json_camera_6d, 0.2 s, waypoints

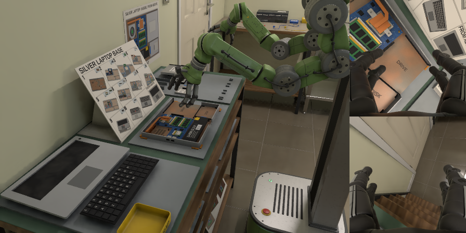R 274 -476 1791, -28 32 91, 94 29 19, 126, tips 18 -74 147, 18 74 147, -18 74 147, -18 -74 147. L 18 -86 1226, -45 72 53, -43 -69 58, 90, tips 19 53 147, 18 -53 146, -18 -53 147, -18 53 147. Base. Camera 1392, -1 -88 -47
{"right": {"position": [0.274, -0.476, 1.791], "rotation": [0.198, -0.904, 0.378, 0.939, 0.286, 0.193], "gripper": 0.126, "thumb": [0.018, -0.074, 0.147], "index": [0.018, 0.074, 0.147], "middle": [-0.018, 0.074, 0.147], "ring": [-0.018, -0.074, 0.147]}, "left": {"position": [0.018, -0.086, 1.226], "rotation": [-0.781, -0.030, -0.623, -0.433, -0.692, 0.577], "gripper": 0.090, "thumb": [0.019, 0.053, 0.147], "index": [0.018, -0.053, 0.146], "middle": [-0.018, -0.053, 0.147], "ring": [-0.018, 0.053, 0.147]}, "base": [0.000, 0.000, 0.000]}

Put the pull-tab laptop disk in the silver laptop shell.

{"right": {"position": [0.274, -0.476, 1.791], "rotation": [0.197, -0.904, 0.379, 0.939, 0.286, 0.193], "gripper": 0.126, "thumb": [0.018, -0.074, 0.147], "index": [0.018, 0.074, 0.147], "middle": [-0.018, 0.074, 0.147], "ring": [-0.018, -0.074, 0.147]}, "left": {"position": [0.021, -0.119, 1.289], "rotation": [-0.874, -0.221, -0.434, -0.174, -0.691, 0.702], "gripper": 0.090, "thumb": [0.019, 0.053, 0.147], "index": [0.018, -0.053, 0.146], "middle": [-0.018, -0.053, 0.146], "ring": [-0.018, 0.054, 0.147]}, "base": [0.000, 0.000, 0.000]}
